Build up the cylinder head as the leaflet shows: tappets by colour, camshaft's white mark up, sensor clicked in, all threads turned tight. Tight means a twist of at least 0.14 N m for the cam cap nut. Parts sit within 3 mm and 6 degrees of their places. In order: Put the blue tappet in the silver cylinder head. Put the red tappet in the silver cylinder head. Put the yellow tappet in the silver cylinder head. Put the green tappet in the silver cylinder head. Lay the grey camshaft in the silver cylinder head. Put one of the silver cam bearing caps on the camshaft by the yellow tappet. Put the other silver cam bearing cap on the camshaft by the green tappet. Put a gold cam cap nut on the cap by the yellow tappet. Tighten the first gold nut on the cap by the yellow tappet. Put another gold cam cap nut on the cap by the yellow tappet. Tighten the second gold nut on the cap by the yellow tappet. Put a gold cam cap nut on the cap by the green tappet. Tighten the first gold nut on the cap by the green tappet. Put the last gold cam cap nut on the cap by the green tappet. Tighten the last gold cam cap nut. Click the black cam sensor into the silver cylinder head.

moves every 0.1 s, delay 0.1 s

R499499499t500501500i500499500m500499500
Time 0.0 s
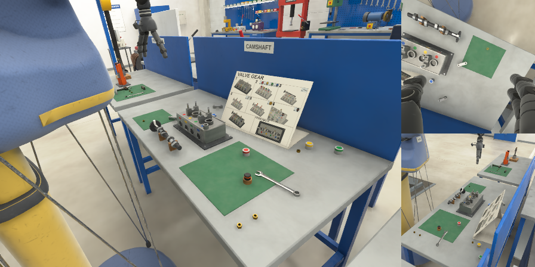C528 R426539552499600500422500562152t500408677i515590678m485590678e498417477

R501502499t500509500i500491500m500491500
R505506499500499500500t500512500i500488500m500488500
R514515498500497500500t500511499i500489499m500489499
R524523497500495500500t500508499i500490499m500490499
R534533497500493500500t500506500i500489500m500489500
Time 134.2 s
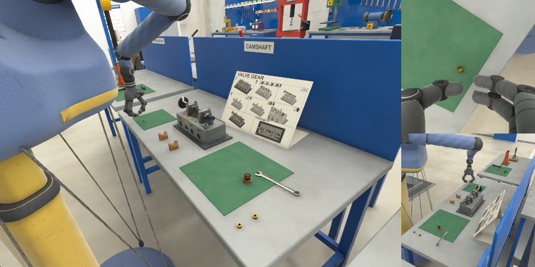C528 R384623554500600500448500415015t500480658i515518660m485518660e469487509

R513500508i500501500m500501500e504498499
R509507505e500501500
R504507502e499504500
R501504500
hold
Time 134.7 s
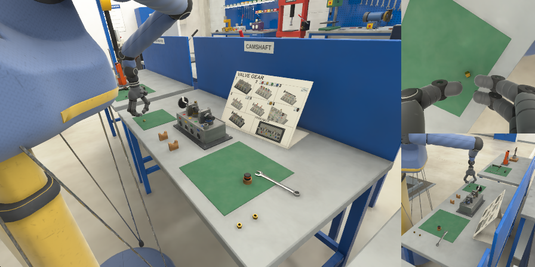C528 R389625556500600499448499415017t500479659i515519660m485519660e471486508

hold
hold
R497495500
R494489502
R489480506
R484473509
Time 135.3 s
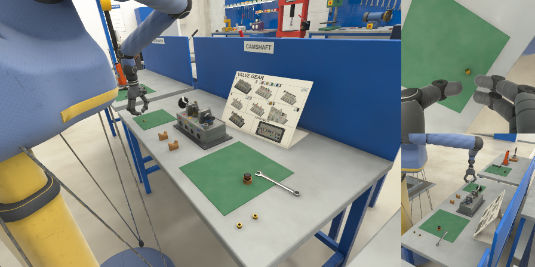C528 R388622557500600500448500415017t500479659i515519660m485519660e471485509

R482468510
R483469510
R487477507
R491486503
R496493501
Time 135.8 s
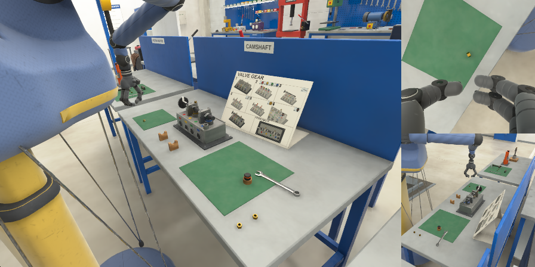C528 R380608562500600500448499415017t500479659i515519660m485519660e465478511

hold
hold
R502502498501505500500t500499500i500501500m500501500
R505506497501512500500
R508510495500524500500
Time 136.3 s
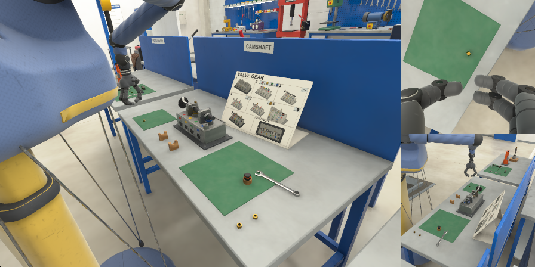C528 R380608562500600500443500418018t500479659i515520660m485520660e465477511

R509513494500536500500e510524495
R510516494500544500500e512528493
R510516494500549500500e512532492
R511516493500552500500e514534490
R511515493501552500500e513531490
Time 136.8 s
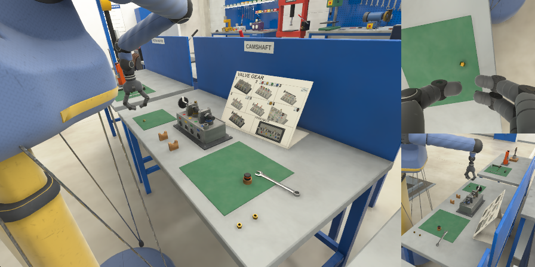C528 R385616560500600500403500477019t500478659i515520660m485520660e471490508

R511515494501549500500e509516494
R510515494500543500500e508510495
R508511495500532500500
R506509496500521500500
R503504498500510500500
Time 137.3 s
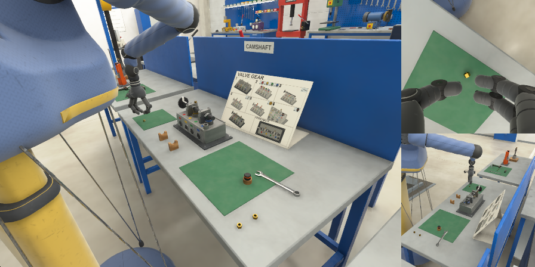C528 R391624557500600500414500550019t500478659i515520660m485520660e477500504

hold
hold
R499499500
hold
hold
R499499500
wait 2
R499505500500498500500t500499500i500501500m500501500
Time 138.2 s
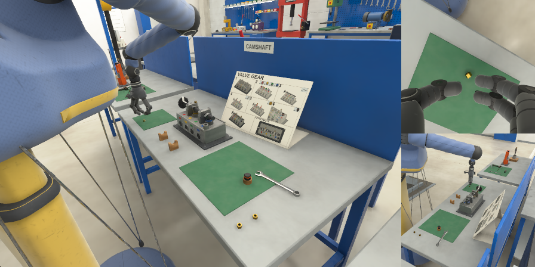C528 R392625557500600500416500555019t500478659i515520660m485520660e477502503

R499512501500496500500
R499519501501496500500
R499523501501497499500
R500520500
R499512499500499500500
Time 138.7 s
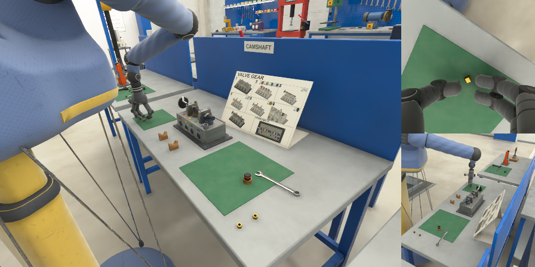C528 R392634558500600500413500550021t500478658i515521660m485521660e475506503

R499504500
hold
R499499499
Rt500505500i500495500m500495500
hold
Rt500505500i500495500m500494500
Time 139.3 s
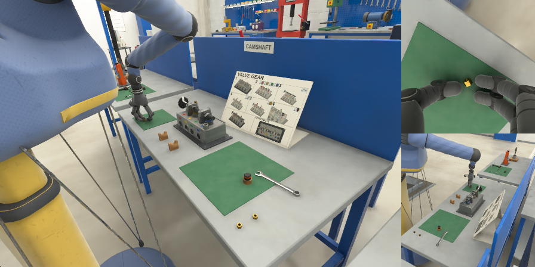C528 R392636558500600500413500550016t500480659i515519660m485519661e474508502

Rt500503500i500495500m500494500
Rt500503500i500495500m500494500
Rt500503500i500495500m500494500
Rt500504500i500495500m500494500
Rt500500499i500499499m500499499
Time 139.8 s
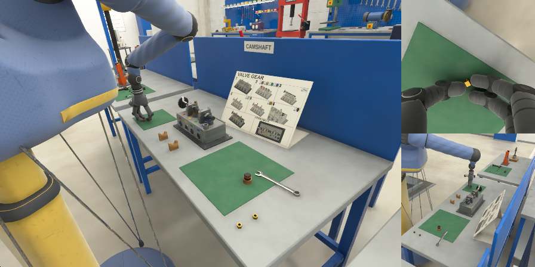C528 R392636558500600500413500550004t500485659i515513661m485511661e474508502

Rt500501498i500498498m500500498
Rt500502498
Rt500503498i500497498m500498499
Ri500497499
hold
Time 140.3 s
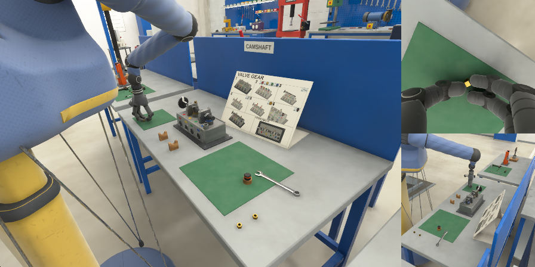C528 R392636558500600500413500550003t500485658i515512660m485509659e474508502

hold
Rt500503499
Ri500496499
hold
hold
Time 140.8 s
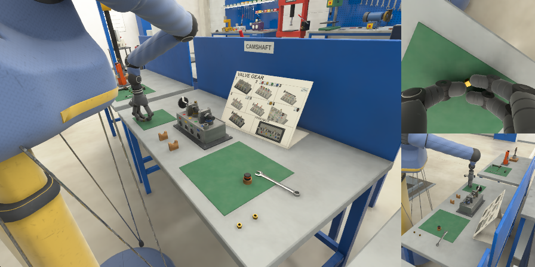C528 R392636558500600500413500550002t500485659i515512660m485507658e474508502

R499497499
R499495499
R499494500501495499500
R499495500502489499500e498490504
R498496500503478499500
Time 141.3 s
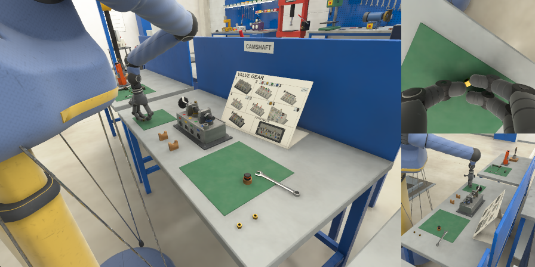C528 R391635558501600501411500545002t500485659i515512661m485507658e474505503

R498497500505468498500
R497498499507459498500
R496497499509453499500e511476502
R497498498509451501500e518475499
R498497498509451503500
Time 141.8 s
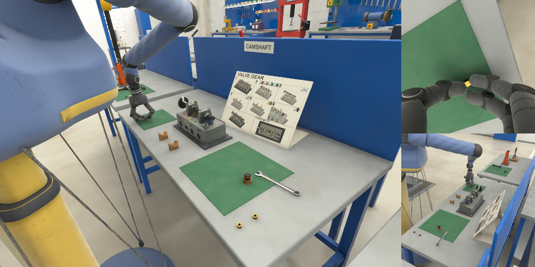C528 R390634558498599513402501478002t500485659i515512661m485507658e478494505

R499498497508452505500e527480493
R498498497508453507500
R499498497507453509500e526485491
R499498497506453511500
R500498498505454513500
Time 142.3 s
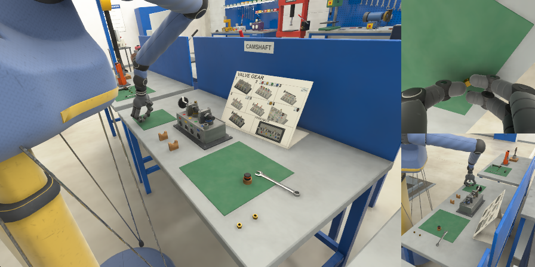C528 R389633557476596516447501415002t500485659i515512661m485507658e488486502

R500498499503454514500e504495499
R501497500501457517500e499503500
R501497500498461520500e499525497
R501499499495470525500e503546490
R501498500492484531500
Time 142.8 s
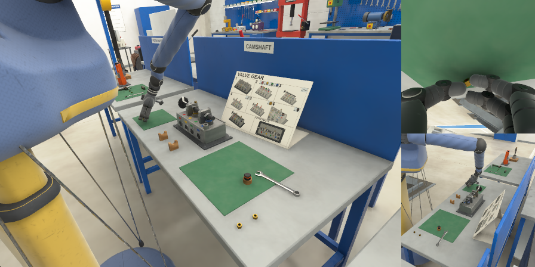C528 R389632556447584489524502403002t500485659i515512661m485507658e491486501

R503498500491495529500
R503498499493499521500
R500499500496500513500
R498504500
R498505500
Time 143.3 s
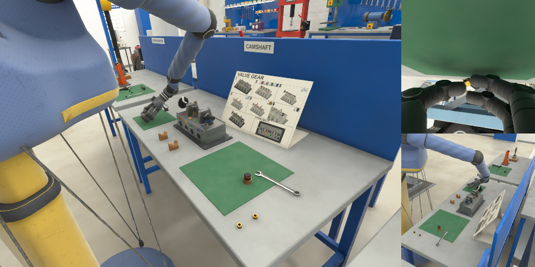C528 R389631555421553471537504407001t500485659i515512661m485507658e493509495

hold
hold
Rm500500501
Rt500502499i500497498m500501501
hold
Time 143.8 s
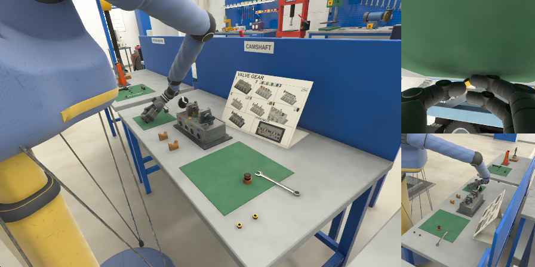C528 R389632555420553471537504407002t500485659i515512661m485507659e493509494

hold
Rt500501499i500499499
Rt500500499i500500501
Rt500498500i500502500m500501500
Rt500497500i500503500m500503500
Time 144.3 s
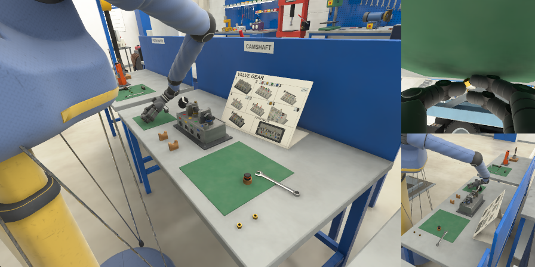C528 R389632555420553471537504407002t500485659i515512660m485508659e493509494

Rt500496500i500505500m500504500
Rt500495500i500507500m500509500
Rt500498500i500506500
Ri500505500m500506501
hold
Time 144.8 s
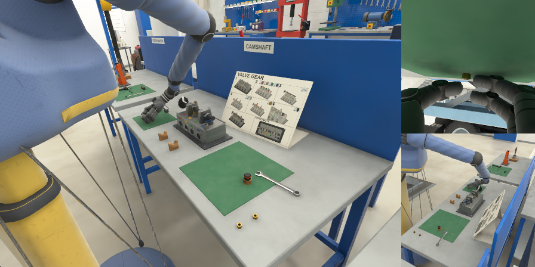C528 R389632556420553471537504407015t500479659i515518660m485516659e493509495

hold
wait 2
R499498499t500498500i500503501m500502500
R499496499
R499493499500500499500i500501500m500502500
R498490500500500498500i500499500
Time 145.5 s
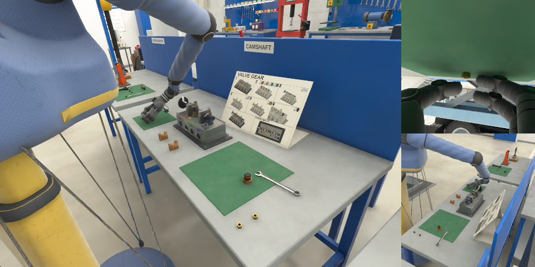C528 R389631555421553471537504407020t500478659i515522660m485520660e494508494

R497488500502500494500i500498500
R497487499504500488500
R497486499506501482500
R497486499507501477500
R497489498508500474500
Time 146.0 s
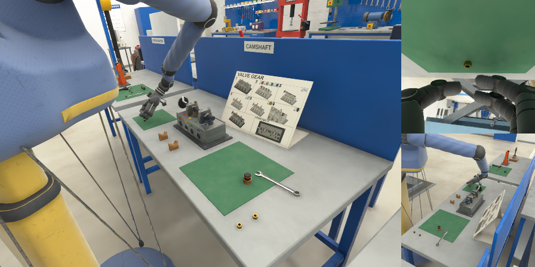C528 R389625555436573477536503407020t500478659i515521660m485520660e494491499

R497492499509500472500
R496495499510500471500e464465520
R497497499510500471500e460478519
R497500499509500473500e459491516
R497500499508500475500e457499515
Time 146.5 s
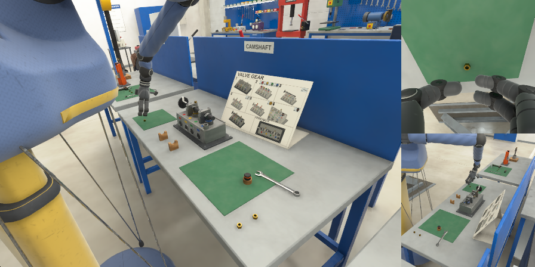C528 R389624555474596491537502407020t500478659i515521660m485520660e482475506

R497500499506500480500e462504512
R497500499504500486500e470506509
R498500499502500491500
Re490504502
hold
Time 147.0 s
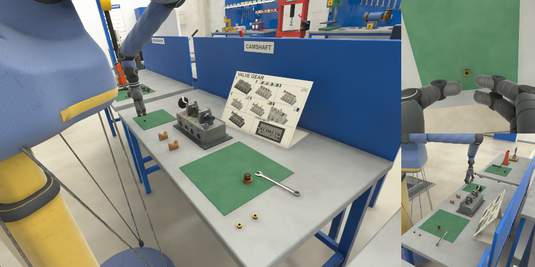C528 R389625555500600500537500407020t500478659i515521660m485520660e466475511

hold
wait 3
R499499499
hold
hold
R500501499500497500500t500501500i500499500m500499500e502506499
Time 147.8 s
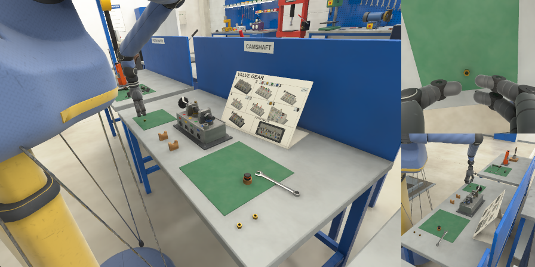C528 R389625555500600500537500407020t500478659i515521660m485520660e466475511

R500503499500492500500e504512498
R501509500500485500500e505520497
R501515501500480500500e505529496
R501520500500484500500e506535494
R500520499500491500500e506535493
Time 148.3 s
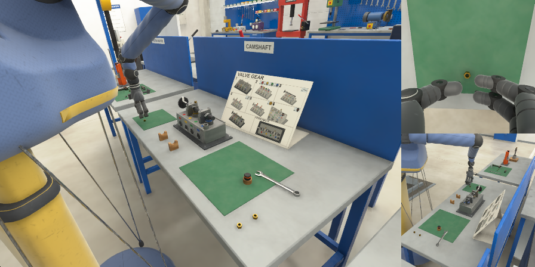C528 R389630556500600499557500418018t500479659i515520660m485520660e468486509

R499515499e501525496
R499510499t500504500i500496500m500496500
R499503500t500505500i500495500m500495500
R499501499i500495500m500495500
Rt500504500i500495500m500495500
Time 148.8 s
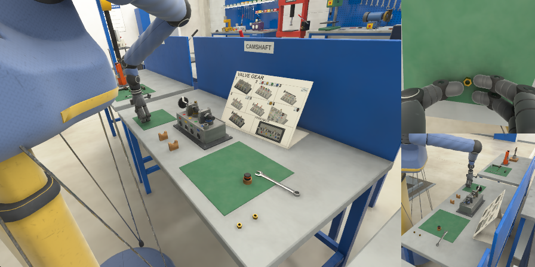C528 R390636556500600499561500421012t500482659i515517660m485517660e469493508

Rt500503500i500495500m500495500
Rt500504500i500495500m500495500
Rt500499500i500500499m500495500
Rt500501498i500498498m500500499
Rt500503498i500496498m500500499
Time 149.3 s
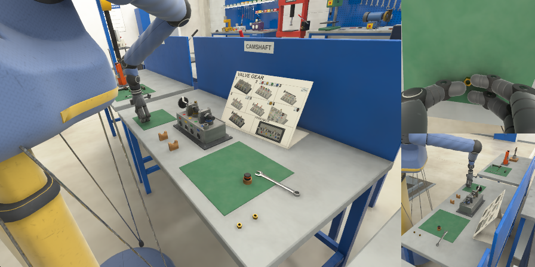C528 R390636556500600500561500421004t500485659i515513661m485509660e469493508

Rt500503498i500497499m500500499
Ri500496498
Rt500503498i500496498
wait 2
Rt500502499i500498499
Rt500500501i500499500
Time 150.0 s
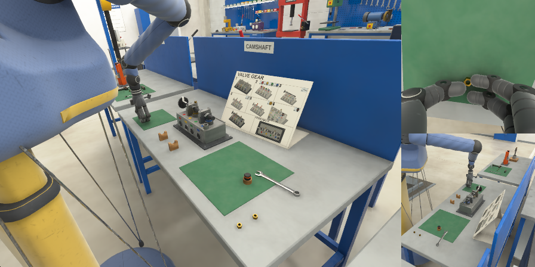C528 R390636556500600500561500421004t500485659i515513661m485509659e469493508

Rt500498500i500502500m500502500
Rt500497500i500503500m500503500
Rt500496500i500504500m500504500
Rt500498500m500506501
hold
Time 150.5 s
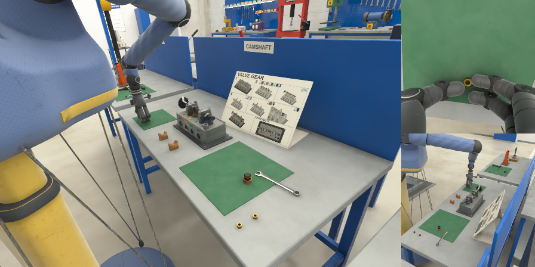C528 R390636556500600500561500421009t500482659i515516661m485512659e469493508

hold
hold
Rm500501500
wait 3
R500499500501498500500
Rt500505500i500495500m500496500
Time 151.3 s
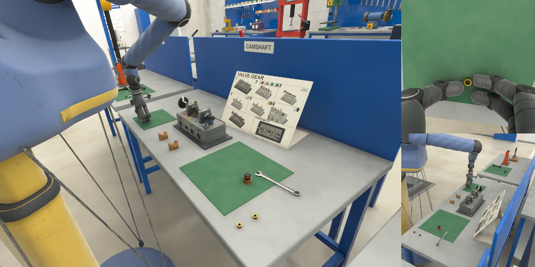C528 R390636556500600500561500421013t500481659i515517661m485517660e469493508

R501499499500498499500i500494500m500495500
R500499499t500505500i500494499m500495500
R499499500500500500500t500499500i500498499m500495500
Ri500499499m500495500
Rt500501499i500498499m500500499
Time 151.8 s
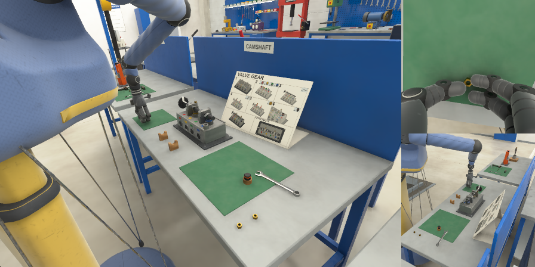C528 R390636556500600500563500422005t500484659i515513661m485510660e469493508

Rt500503498i500497499m500500499
Rt500504498i500497498m500500499
Ri500496498
hold
hold
hold
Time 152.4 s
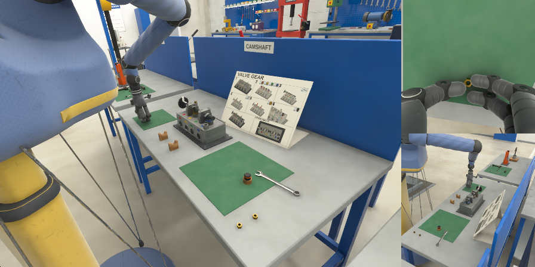C528 R390636556500600500563500422004t500485659i515513661m485509659e469493508

R500493499
R500487498500499500500
R505478495500496500500
R513470491500492500500
R527462483500485500500
